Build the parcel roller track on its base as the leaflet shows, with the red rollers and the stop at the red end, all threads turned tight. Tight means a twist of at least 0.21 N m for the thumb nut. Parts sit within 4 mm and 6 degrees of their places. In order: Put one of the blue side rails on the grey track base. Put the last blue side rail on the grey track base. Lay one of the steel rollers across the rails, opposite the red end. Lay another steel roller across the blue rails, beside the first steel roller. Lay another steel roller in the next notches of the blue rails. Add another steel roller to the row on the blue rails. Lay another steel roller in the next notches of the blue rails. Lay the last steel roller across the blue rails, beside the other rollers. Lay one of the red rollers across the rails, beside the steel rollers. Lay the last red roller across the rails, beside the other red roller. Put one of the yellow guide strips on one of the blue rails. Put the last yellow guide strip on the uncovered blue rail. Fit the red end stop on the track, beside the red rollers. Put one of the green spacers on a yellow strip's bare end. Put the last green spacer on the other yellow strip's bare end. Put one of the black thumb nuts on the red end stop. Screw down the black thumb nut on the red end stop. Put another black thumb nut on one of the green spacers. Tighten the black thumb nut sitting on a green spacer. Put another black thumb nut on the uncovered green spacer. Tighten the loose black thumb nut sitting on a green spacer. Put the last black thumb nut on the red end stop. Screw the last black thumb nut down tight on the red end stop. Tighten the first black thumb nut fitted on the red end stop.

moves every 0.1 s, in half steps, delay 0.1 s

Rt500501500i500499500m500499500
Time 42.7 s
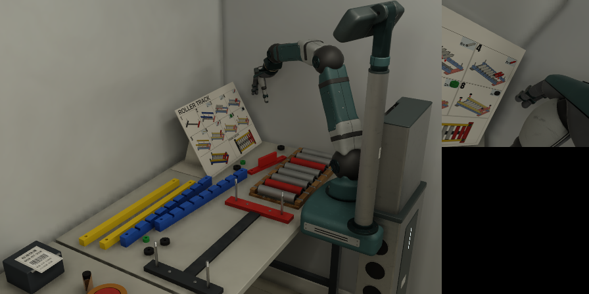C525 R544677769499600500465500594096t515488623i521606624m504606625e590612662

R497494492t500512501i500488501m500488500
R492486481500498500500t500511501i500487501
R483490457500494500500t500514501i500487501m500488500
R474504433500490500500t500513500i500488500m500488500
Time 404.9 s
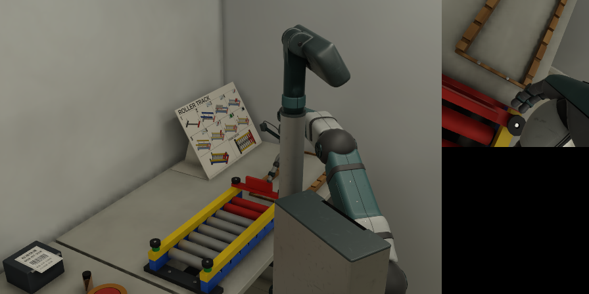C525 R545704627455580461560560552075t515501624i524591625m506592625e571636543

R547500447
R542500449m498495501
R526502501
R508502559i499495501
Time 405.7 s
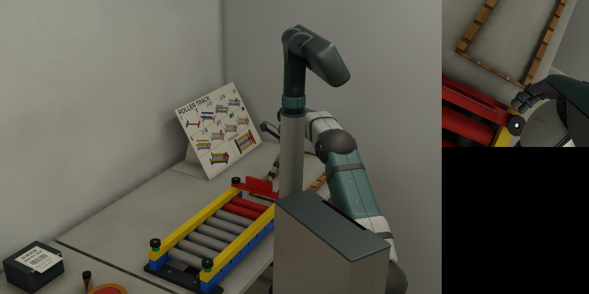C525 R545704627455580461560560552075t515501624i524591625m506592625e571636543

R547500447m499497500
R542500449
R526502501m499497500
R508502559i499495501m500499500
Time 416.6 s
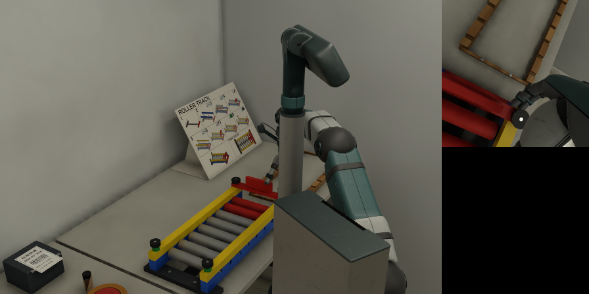C525 R546705624455580461560560553077t515501624i524591625m509597625e572632540

R521500497i498496501
R507502550i498494501m500499500
R502504547i500497500m500501500
R501500516i500499500
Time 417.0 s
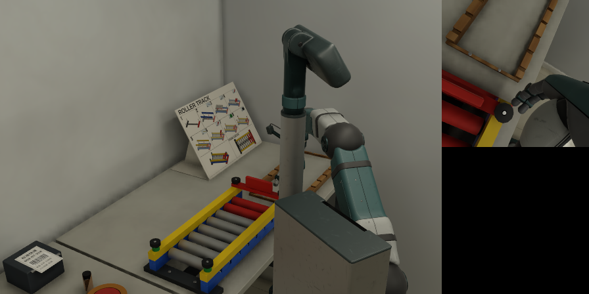C525 R551705624455580461560560553075t515501624i524592626m507591626e574631539

hold
Ri500501500
hold
hold
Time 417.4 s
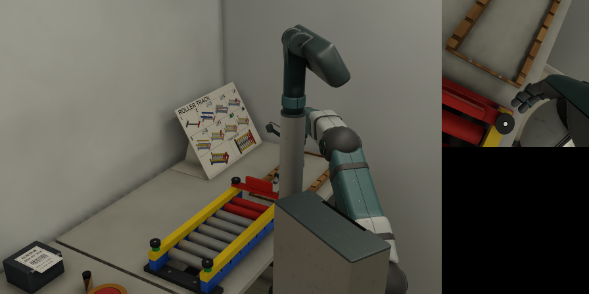C525 R551705626455580461560560552075t515501624i524591625m507592625e574633541

R500486500502496501500t500512500i500488500m500488500
R500476500504490500500
R499482497511482501500t500511500i500488500m500488500
R498494499515474501500t500510500i500495500
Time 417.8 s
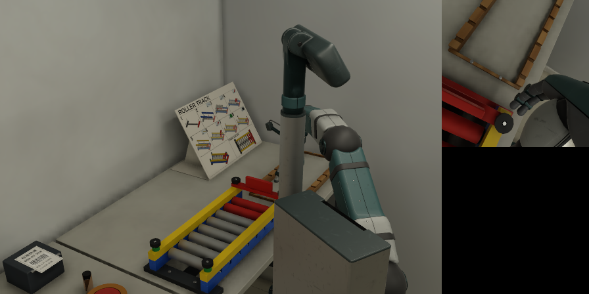C525 R551702626456580460558559556059t515509625i524583626m507583626e574632540

R498502499517470501500t500503500i500495500m500494500
R496504498518470500500t500502500i500496500
R497504496519470498500t500499500i500499500m500499500
R499504497519470498500t500504499i500498499m500498499
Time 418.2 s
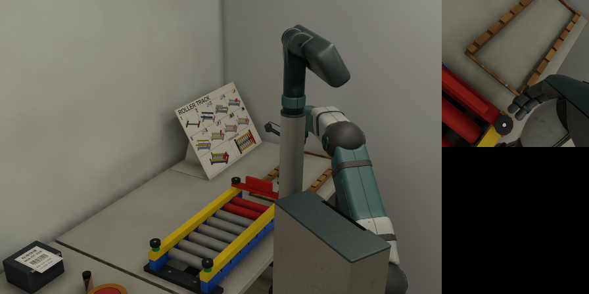C525 R551702626464585462544552573045t515516625i524576626m507576626e575627536

R498504499520470496500t500503500i500499500m500499500
R496504498520470496500t500505499i500497499m500496499
R497502496520470496500t500499500i500501500m500500501
R497504496519470493500t500500501i500500501m500501500
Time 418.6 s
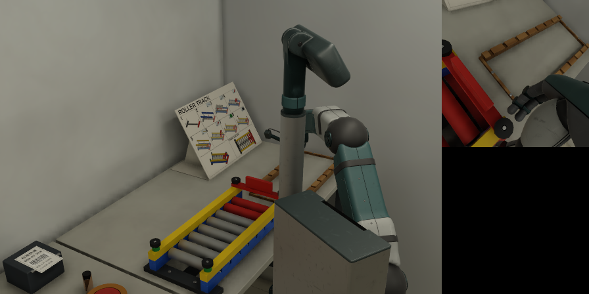C525 R551704626474591468526539588040t515519624i524574625m506574625e575623531

R497504496519470493500t500499500
R497504496521472492500
R497502496521472492500i500499500
R497502496519472492500
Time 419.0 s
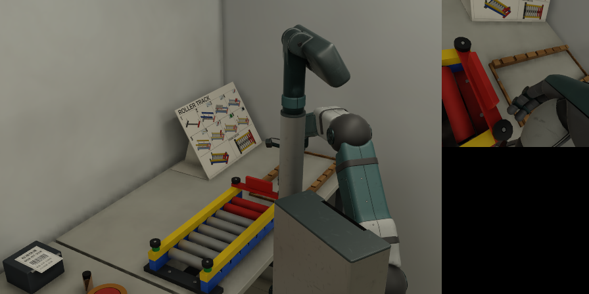C525 R551705625486596477506524597040t515519624i524575626m507575625e575619526

R497506496519472489500i500500499
R497506496520472490500
R495506496520474490500
R495508496519476489500
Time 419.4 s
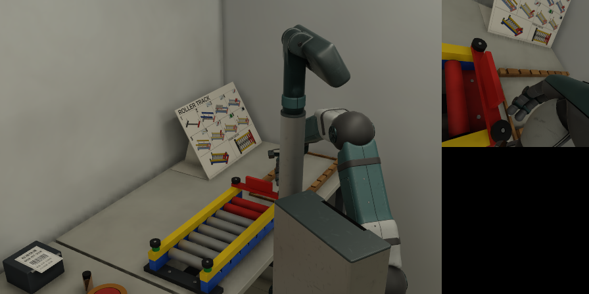C525 R551706625497600491486509599040t515519624i524574625m507575625e576616522

R499522497513482491500
R499534497507490494500
R498526499504496497500
hold
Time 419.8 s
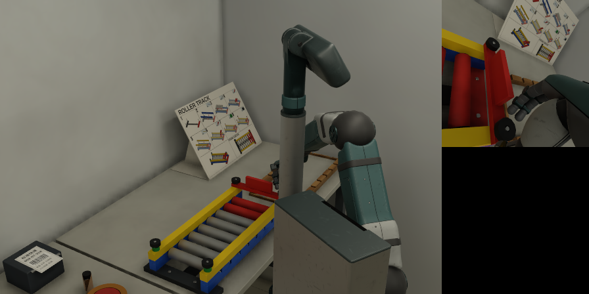C525 R551710625505600501473500596040t515519624i524574625m507575625e575616521

hold
hold
Rt500504500i500496500m500495500
hold
Ri500496500m500495500
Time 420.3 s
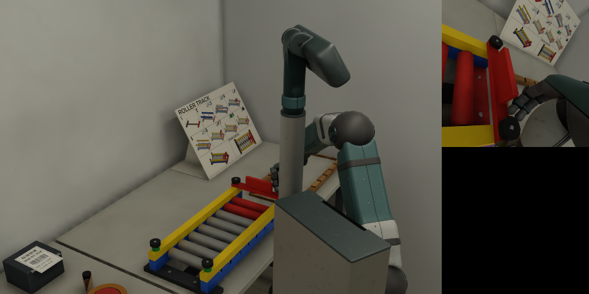C525 R550712625505600502473500596039t515520624i524574625m507574625e575616522

Rt500503500i500496500m500495500
Rt500503500i500496500m500495500
Rt500503500i500496500m500495500
Rt500503500i500496500m500500499
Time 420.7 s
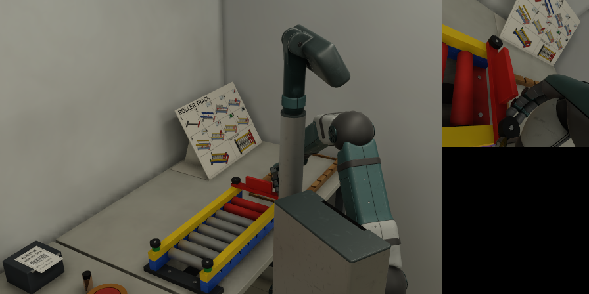C525 R550711625505600502473500596028t515524624i524568625m507568626e575616522

R501500498t500503500i500498500m500501499
Rt500504500m500496499
Rt501514496i499493498m499490497
R501500498499502502500t501516496i499492498m499489497
R503500499498514508500t502518495i499490497m499489496
R504500500497524516500t502518494m500489496
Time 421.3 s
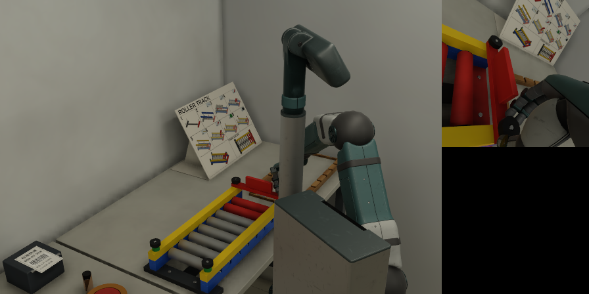C525 R550712625505600501474500596024t515527624i524566625m506566625e575616522

R507500499497530521500i498490497
R507500499498532523500t504521493i498489497m500488496
R505500498498532523500t505524492i498487496m499486495
R505500498499530522500t506526490i498486495m499485494
